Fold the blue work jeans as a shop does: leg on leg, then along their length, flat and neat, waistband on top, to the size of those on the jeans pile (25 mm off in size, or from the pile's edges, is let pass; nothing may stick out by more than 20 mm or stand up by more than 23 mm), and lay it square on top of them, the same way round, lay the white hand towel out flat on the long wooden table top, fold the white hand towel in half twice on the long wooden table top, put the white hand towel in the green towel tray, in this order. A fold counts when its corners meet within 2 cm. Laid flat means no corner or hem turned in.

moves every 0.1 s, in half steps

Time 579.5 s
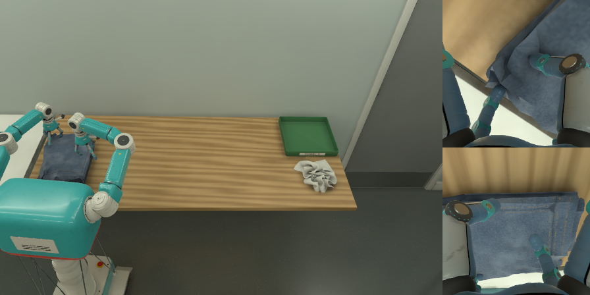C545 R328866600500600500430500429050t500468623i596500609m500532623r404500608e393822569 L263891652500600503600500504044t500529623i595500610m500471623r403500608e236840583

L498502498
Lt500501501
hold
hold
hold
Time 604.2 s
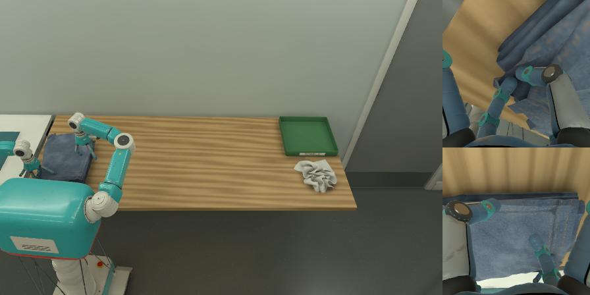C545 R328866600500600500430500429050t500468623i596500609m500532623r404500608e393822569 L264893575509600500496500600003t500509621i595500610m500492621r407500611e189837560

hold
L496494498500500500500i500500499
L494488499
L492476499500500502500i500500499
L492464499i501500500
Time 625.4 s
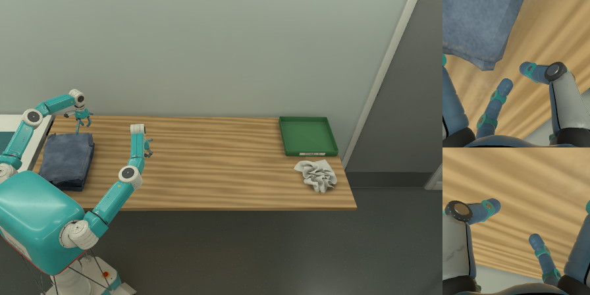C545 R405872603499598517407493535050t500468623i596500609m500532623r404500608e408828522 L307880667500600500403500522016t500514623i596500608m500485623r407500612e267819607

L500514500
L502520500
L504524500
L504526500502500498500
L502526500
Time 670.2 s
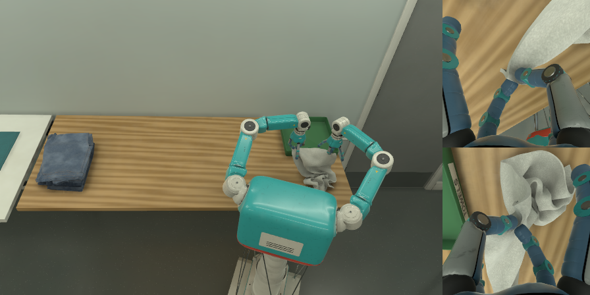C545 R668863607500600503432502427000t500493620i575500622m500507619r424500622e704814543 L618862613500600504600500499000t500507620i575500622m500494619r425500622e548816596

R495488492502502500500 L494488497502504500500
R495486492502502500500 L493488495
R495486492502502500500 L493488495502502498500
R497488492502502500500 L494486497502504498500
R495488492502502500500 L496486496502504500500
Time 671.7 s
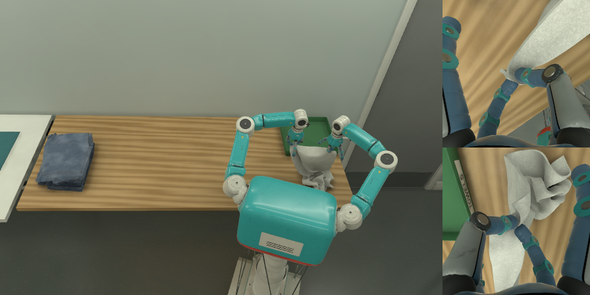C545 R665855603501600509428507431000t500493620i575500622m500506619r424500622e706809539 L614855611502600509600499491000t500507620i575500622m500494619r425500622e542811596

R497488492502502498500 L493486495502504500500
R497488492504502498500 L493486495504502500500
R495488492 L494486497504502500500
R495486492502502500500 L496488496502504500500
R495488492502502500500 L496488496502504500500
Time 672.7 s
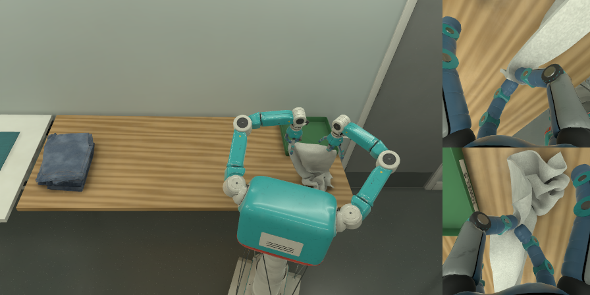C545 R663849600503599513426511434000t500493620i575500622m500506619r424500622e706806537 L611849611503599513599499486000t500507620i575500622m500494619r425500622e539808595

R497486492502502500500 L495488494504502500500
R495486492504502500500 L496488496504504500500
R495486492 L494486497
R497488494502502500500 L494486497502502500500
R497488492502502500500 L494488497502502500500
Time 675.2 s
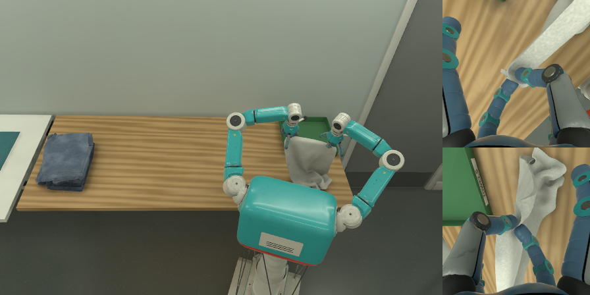C545 R659836594506597523421519441000t500493620i575500622m500506618r424500622e706798531 L604836608507597523596499473000t500508620i575500622m500494619r425500622e531802592

R497488492502502500500 L494486497502502500500
R495488492502502500500e495488492 L494488497502504500500
R495486494502502500500 L494488497502504500500
R497486492502502500500 L493488495504502500500
L496490496
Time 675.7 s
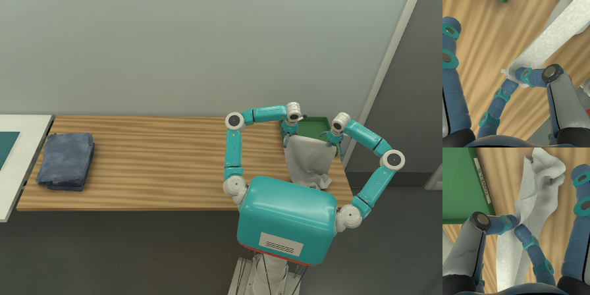C545 R658833593507597524420520443000t500493620i575500622m500506618r424500622e705796529 L603834608508597524596499471000t500508620i575500622m500494619r425500622e529801592

hold
hold
hold
hold
R500496498
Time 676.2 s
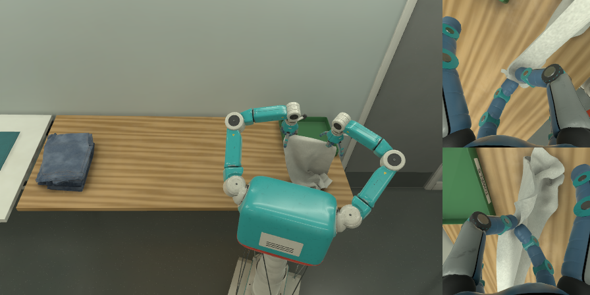C545 R658833592507597525420520443000t500493620i575500622m500506618r424500622e705796529 L603833608508596525596499471000t500508620i575500622m500494619r425500622e529801592

R500492498e500498502 L498492498e498492498
R500482498e500492504 L498482496e500488500
R500472496e502484504 L498472496e500482502
R500464496e500476504 L498466498e502476502
R500458498e500468502 L500456498e502468500
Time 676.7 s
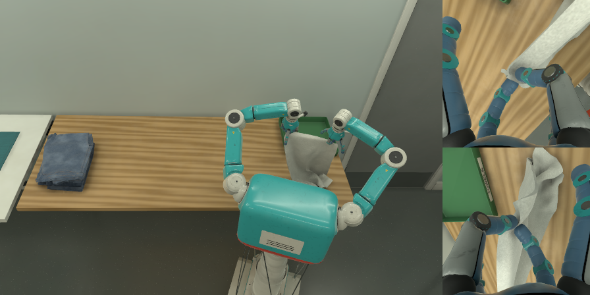C545 R658827592507597525420520443000t500493620i575500622m500506618r424500622e705793530 L603827608508596525596499471000t500508620i575500622m500494619r425500622e529797591

R500450498e498464502 L500450496e504462498
R500444498e496460500 L500446496e504458498
R500446498e498460500 L498448498e502460498
R500452498e500462500 L498452500e502460498
R500458498e500464500 L498456500e500462500
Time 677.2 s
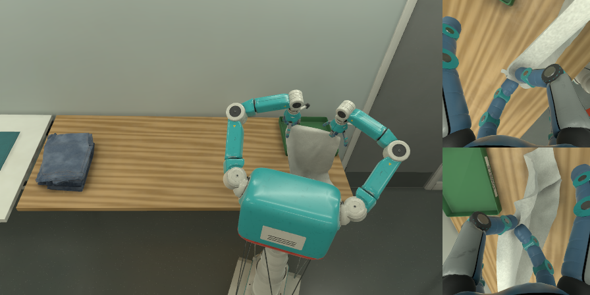C545 R658814592506597524420520443000t500493620i575500622m500506618r424500622e705782530 L603814608508596525596499471000t500508620i575500622m500494619r425500622e530786591

R502456498e500462500 L500456498e500462500
R500454498e500460500 L500454498e502460500
R500454498502500498500e500460500 L498454498e500460498
R500456498e500462500 L498456498e500462500
R500456496e500462500 L498456498e500462500
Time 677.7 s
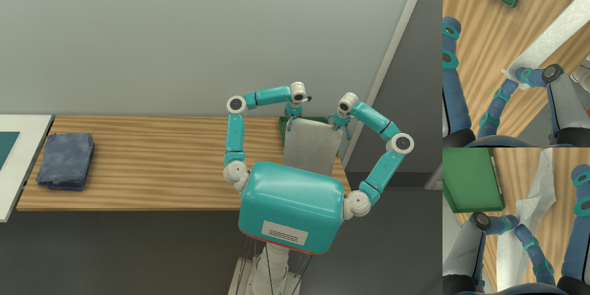C545 R658802592507597525420521443000t500493620i575500622m500506618r424500622e704772530 L603802608508596525596499471000t500508620i575500622m500494619r425500622e530775591

R500458498e500462500 L500458498e500462500
R502456498e500462500 L500456496e502460500
R502456498e500462500 L500456496e500462500
R500456498e500462502 L498456498e500462500
R500456498e500462502 L498456498e500460500
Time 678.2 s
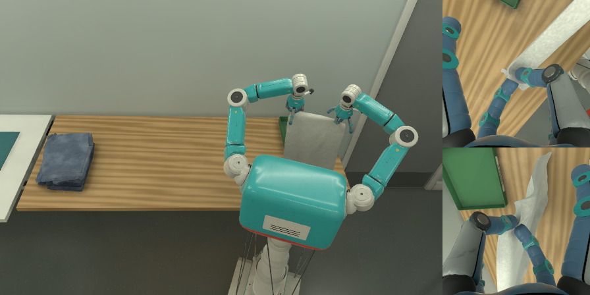C545 R658791592507597525420521443000t500493620i575500622m500506618r424500622e704761531 L603791608508596525596499471000t500508620i575500622m500494619r425500622e531765590

R500454498e500462502 L498456498e500460500
R500456496e500462502 L498456498e500462500
R500456496e500462502 L498456498e502462500
R500456498e500462502 L500456498e502462500
R500458498e500464502 L500458498e502464502
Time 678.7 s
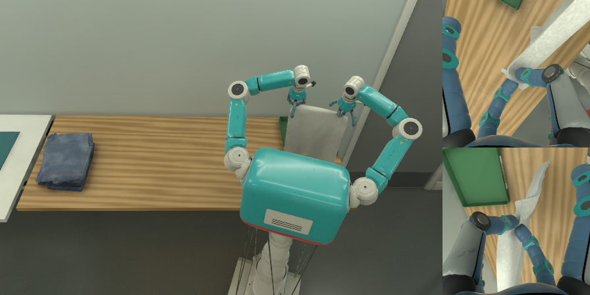C545 R658781592507596525420521444000t500493620i575500622m500506618r424500622e704751531 L603781608508596525596500471000t500508620i575500622m500494619r425500622e531754590

R500458498e500466502 L498458498e500464502
R500458498e502466502 L498458498e500464502
R500462498e502466504 L498462498e500464502
R500470496e504470504 L500470498e498468504
R500480496e504482504 L500480498e500480504
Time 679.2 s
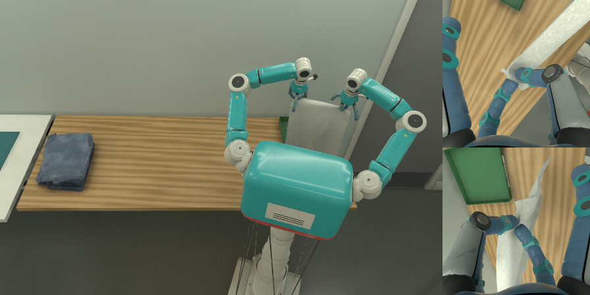C545 R658771592507597525420521443000t500493620i575500622m500506618r424500622e705742532 L603771608508596525596499471000t500508620i575500622m500494619r425500622e531745591

R502488498 L498490498
L498496498
R500494498
hold
hold
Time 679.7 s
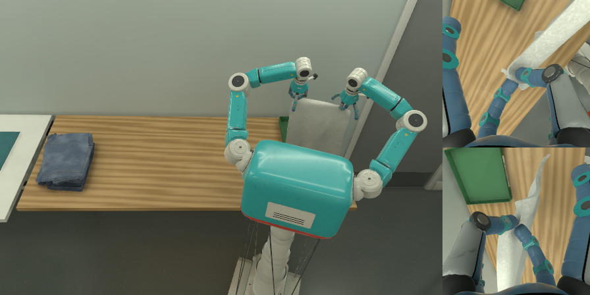C545 R658771592507597525420521443000t500493620i575500622m500506618r424500622e705741532 L603771608508596525596499471000t500508620i575500622m500494619r425500622e531744591

hold
hold
hold
hold
hold
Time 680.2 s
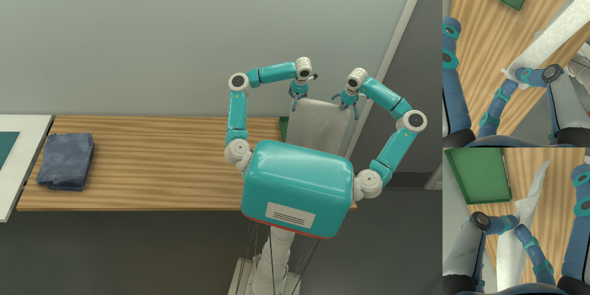C545 R658771592507597525420521443000t500493620i575500622m500506618r424500622e705741532 L603771608508596525596499471000t500508620i575500622m500494619r425500622e531744591

hold
hold
hold
hold
hold
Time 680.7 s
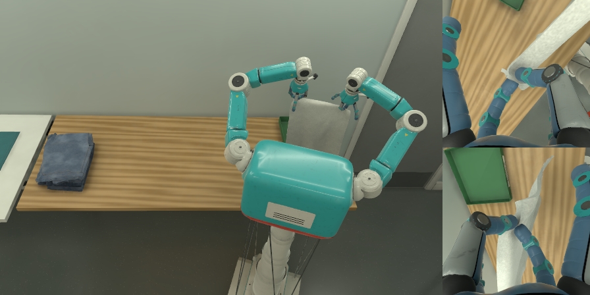C545 R658771592507597525420521443000t500493620i575500622m500506618r424500622e705741532 L603771608508596525596499471000t500508620i575500622m500494619r425500622e531744591

hold
hold
hold
hold
hold
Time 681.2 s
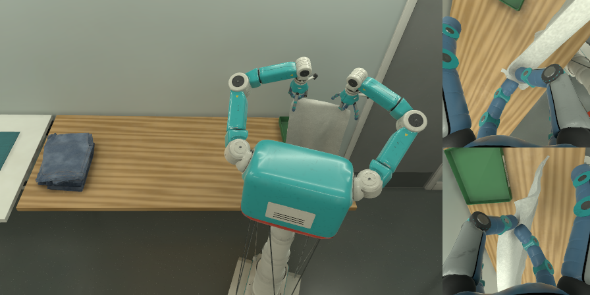C545 R658771592507597525420521443000t500493620i575500622m500506618r424500622e705741532 L603771608508596525596499471000t500508620i575500622m500494619r425500622e531744591

hold
hold
hold
hold
hold
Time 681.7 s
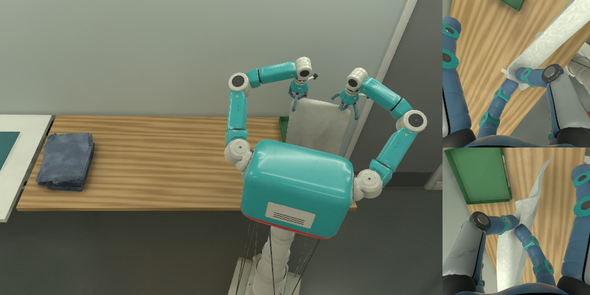C545 R658771592507597525420521443000t500493620i575500622m500506618r424500622e705741532 L603771608508596525596499471000t500508620i575500622m500494619r425500622e531744591

hold
hold
B500500501
B501500508
B502500522
R498498498 B503500539
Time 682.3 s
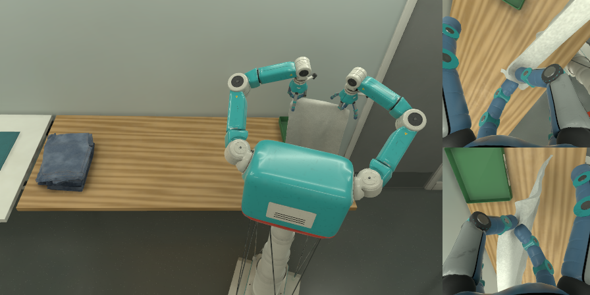C545 R656771594507597525422521442000t500493620i575500622m500506618r424500622e704741535 L601771609507596525596500473000t500508620i575500622m500494619r425500622e529744590

L494496499 B504502552
R496496500 B504503561
B505505567
B506508570
L498496498 B506510566
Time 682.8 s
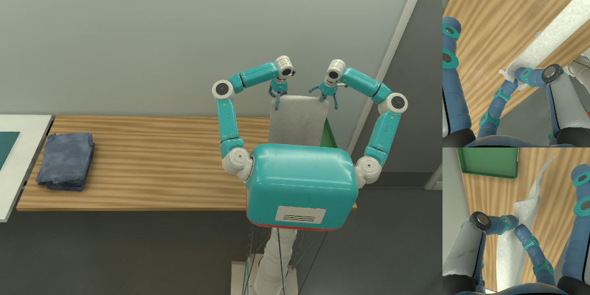C545 R632770609500597526438521424000t500493620i575500622m500506618r424500622e693741564 L575771610501596526600499497000t500508620i575500622m500494619r425500622e510744575

B505513558
B505515551
B504518541
B502520530
R502498498 B501521519
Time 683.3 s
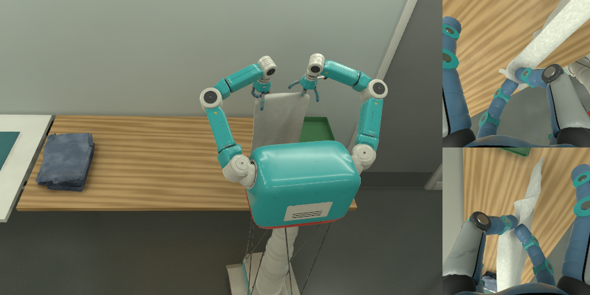C545 R612771618496597526453521414000t500493620i575500622m500506618r424500622e681741584 L556771608497597526599499515000t500508620i575500622m500494619r425500622e498744561

hold
R503496492500500500500
R502496496
hold
L500498502
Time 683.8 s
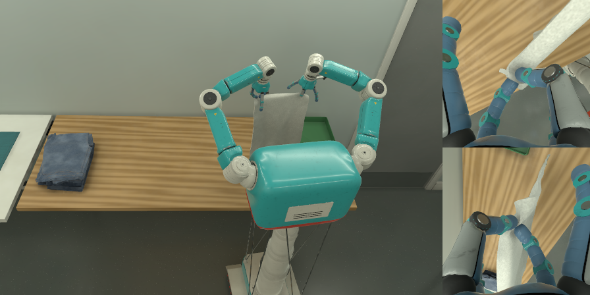C545 R611771618495597526454521414000t500493620i575500622m500506618r424500622e680741585 L555771607496596526599499517000t500508620i575500622m500494619r425500622e498744560

hold
hold
hold
R502496498
hold
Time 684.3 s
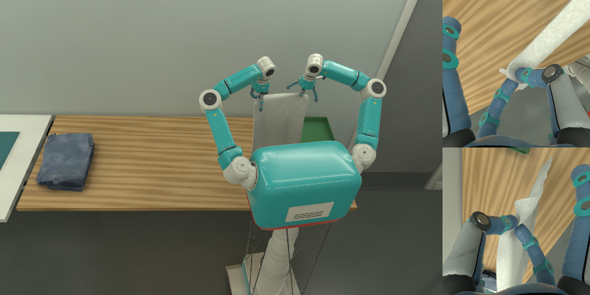C545 R611770617495597525455521413000t500493620i575500622m500506618r424500622e680741586 L554770606496596526598499517000t500508620i575500622m500494619r425500622e498744559

R500498500 B500500500
hold
R501496488 L499494488
R505498487 L503498488e497492494
R504504483500502500500 L505502487500502500500e493486489
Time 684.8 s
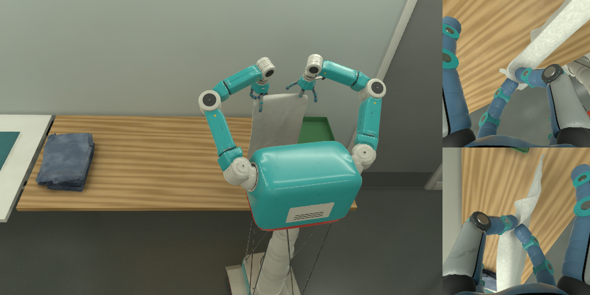C545 R610771616495597526455521413000t500493620i575500622m500506618r424500622e680741586 L554771605496596526598499518000t500508620i575500622m500494619r425500622e497743557

R503506472 L503504474e488484485
R501506454 L501502456
R498508444 L498504444
R496512444 L496508444500498500500
R497514448 L497510448
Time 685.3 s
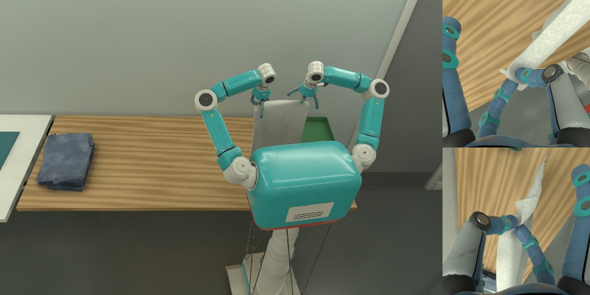C545 R610774606496596526454521414000t500493620i575500622m500506618r424500622e683741584 L555773595496596527599499517000t500508620i575500622m500494619r425500622e492741554

R496514446498498500500 L496510446
R498512444 L498508444
R500510440 L500506442
R500510442 L500506444
R500512444 L500508446
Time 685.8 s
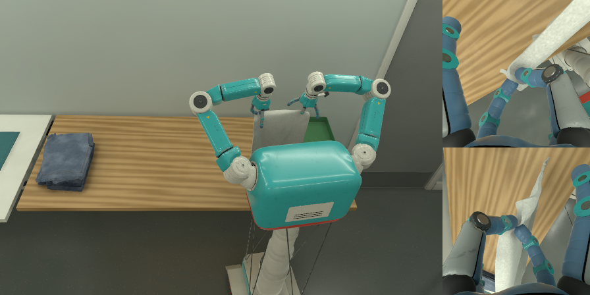C545 R610778591495597526454521413000t500493620i575500622m500506618r424500622e683739583 L554776581496596526599499517000t500508620i575500622m500494619r425500622e488740551

R498514444 L500508446
R498512444500500500500 L500508444
R500512444 L500508444
R500512444 L500508446
R498512444 L500508446e494486485
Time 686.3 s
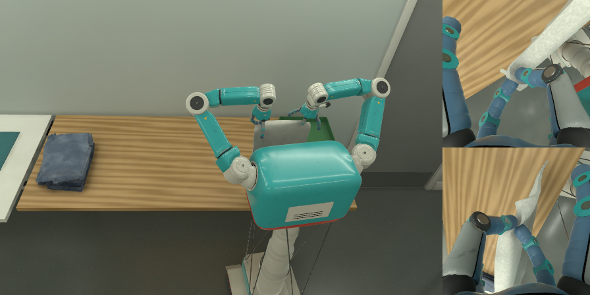C545 R609782576495597526454521414000t500493620i575500622m500506618r424500622e681737583 L554779566496596526599500517000t500508620i575500622m500494619r425500622e485739548

R498512444 L498508446
R498512446 L499508448
R499510450 L501508452
R500508460 L500506462
R501506472 L501502472
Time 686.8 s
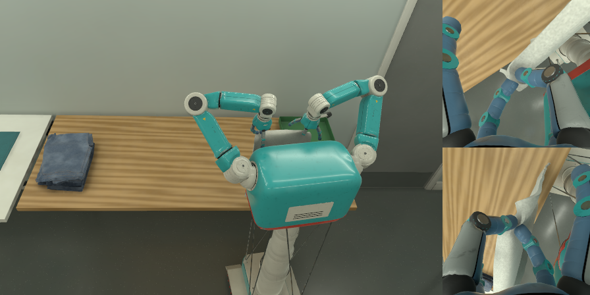C545 R609786563495597526454521414000t500493620i575500622m500506618r424500622e676733581 L553782554496596526599500517000t500508620i575500622m500494619r425500622e484735544

R500504480 L500500480
R501500486 L501500486
hold
R500498498
hold
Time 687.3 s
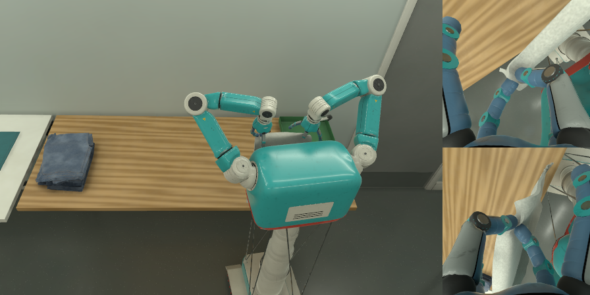C545 R609787560495597525454521413000t500493620i575500622m500506618r424500622e675732581 L553782551496597526599500517000t500508620i575500622m500494619r425500622e484735544

hold
hold
hold
hold
hold
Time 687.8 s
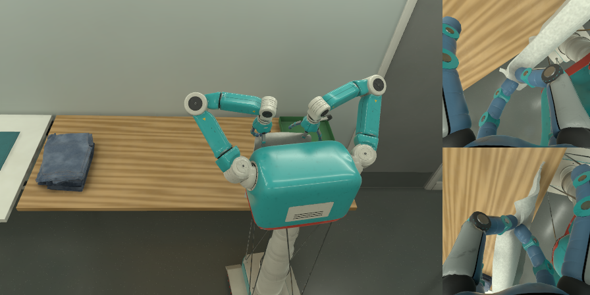C545 R608787560495597525454520413000t500493620i575500622m500506618r424500622e675732581 L553782551496597526599500517000t500508620i575500622m500494619r425500622e484735544

hold
hold
hold
hold
hold
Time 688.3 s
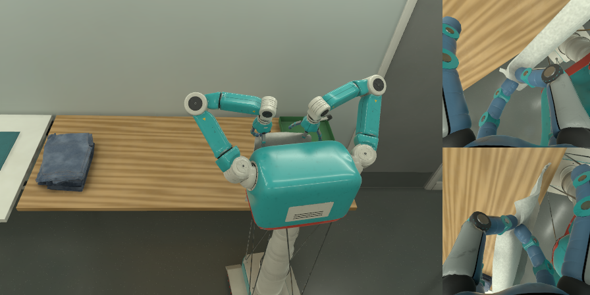C545 R608787561495597525454520413000t500493620i575500622m500506618r424500622e675732581 L553782551496597526599500517000t500508620i575500622m500494619r425500622e484735544

hold
hold
hold
hold
hold
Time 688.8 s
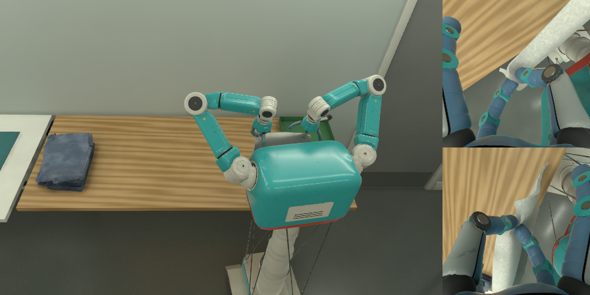C545 R608787561495597525454520413000t500493620i575500622m500506618r424500622e675732581 L553782551496597526599500517000t500508620i575500622m500494619r425500622e484735544

hold
hold
hold
hold
hold
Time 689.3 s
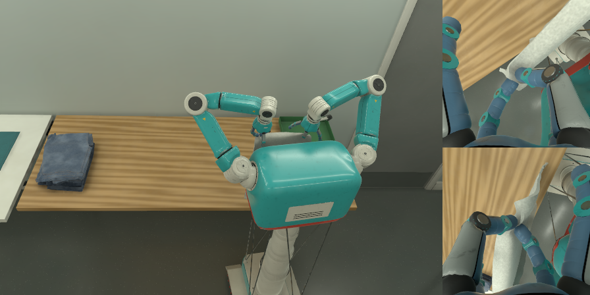C545 R608787561495597525454520413000t500493620i575500622m500506618r424500622e675732581 L553782551496597526599500517000t500508620i575500622m500494619r425500622e484735544

hold
hold
hold
hold
hold
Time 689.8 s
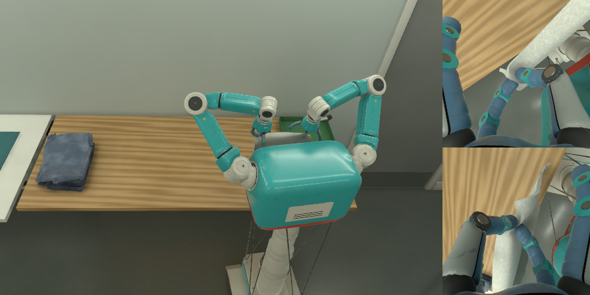C545 R608787561495597525454520413000t500493620i575500622m500506618r424500622e675732581 L553782551496597526599500517000t500508620i575500622m500494619r425500622e484735544

hold
hold
hold
hold
hold
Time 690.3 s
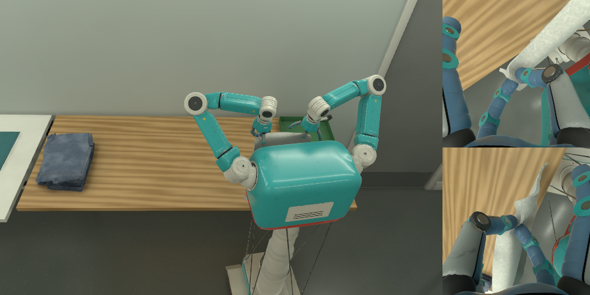C545 R608787561495597525454520413000t500493620i575500622m500506618r424500622e675732581 L553782551496597526599500517000t500508620i575500622m500494619r425500622e484735544

hold
hold
hold
hold
hold
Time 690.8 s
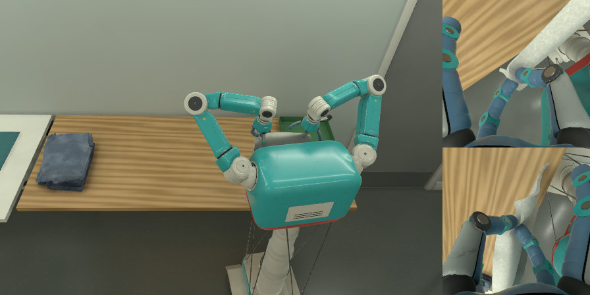C545 R608787561495597525454520413000t500493620i575500622m500506618r424500622e675732581 L553782551496597526599500517000t500508620i575500622m500494619r425500622e484735544

hold
hold
hold
hold
hold
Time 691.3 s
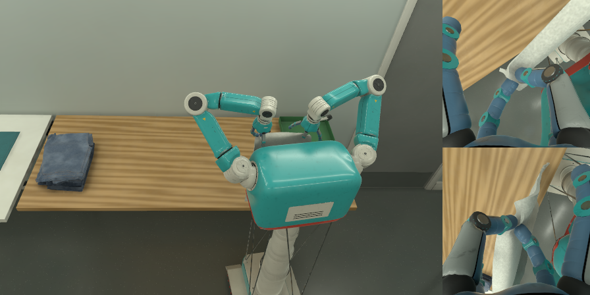C545 R608787561495597525454520413000t500493620i575500622m500506618r424500622e675732581 L553782551496597526599500517000t500508620i575500622m500494619r425500622e484735544

hold
hold
hold
hold
R500498498 L498498498
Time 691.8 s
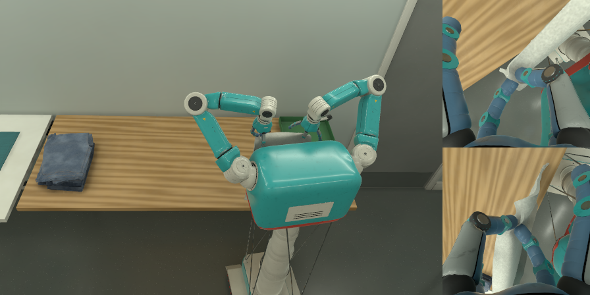C545 R608787561495597525454520413000t500493620i575500622m500506618r424500622e675732581 L553782551496597526599500517000t500508620i575500622m500494619r425500622e484735544

R493498495500502500500 L492498499
R485498492500504500500 L484498498498502500500
R472498487498506500500 L472498499498506500500
R460502486498506498500 L460500502498508500500
R454506485498508498500 L452506505496508500500
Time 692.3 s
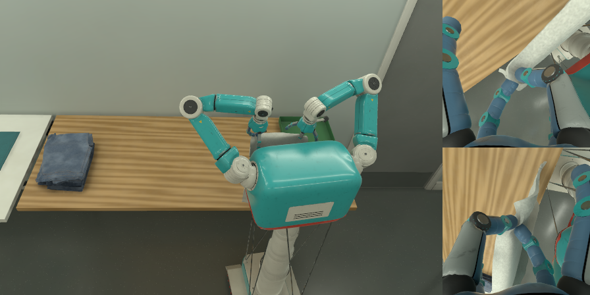C545 R603787559497597524451520415000t500493620i575500622m500506618r424500622e668731581 L548782551497597525599500514000t500508620i575500622m500494619r425500622e478738541

R452508485496510500500 L448510505494510501500
R457512490496512500500 L455512509494510501500
R465514494496512500500 L463514512496510500500
R477518496496508500500 L475516513496508500500
R486520501494506501500 L483520514496506500500e485518490
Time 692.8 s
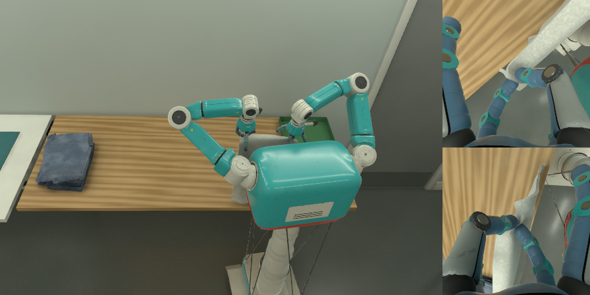C545 R592791556499598521443517419000t500493620i575500622m500506618r424500622e656731581 L537787554499598520600500505000t500508620i575500622m500494619r425500622e467747534

R493528509494504499500 L492528517494504501500
R495536515494502499500 L494536519494502501500
R496542521494500501500 L494542521494500501500
R497544524 L494544523496500500500
R499540526498500500500 L499540524498500498500
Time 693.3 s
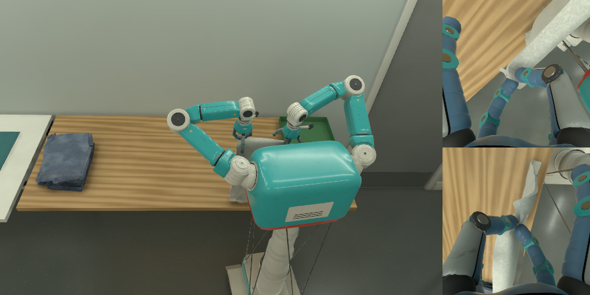C545 R591802561500599516442513420000t500493620i575500622m500506618r424500622e655739586 L535797560499599515600501503000t500508620i575500622m500494619r425500622e466753537

R501536524498500500500 L501536524
R501532526 L499532526500500500500
R501530528 L499532528
R501530530502500500500 L499530530
R499530530 L497530532502500500500
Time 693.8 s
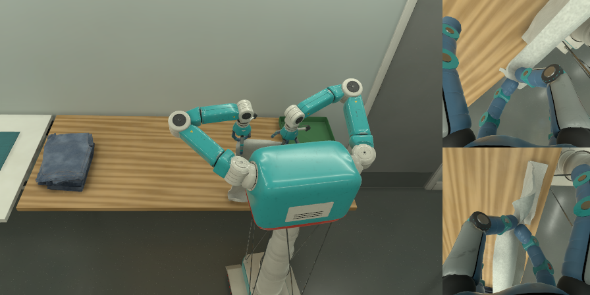C545 R591811569500599515442512420000t500493620i575500622m500506618r424500622e656745590 L535807568499599514600500503000t500508620i575500622m500494619r425500622e466760541

R499530530502500500500 L497528532
R499528532 L500528534502500502500
R500528534502500500500e505514508 L500528534502500502500
R502528534 L500528534504500500500
R499528532502500500500 L498530534
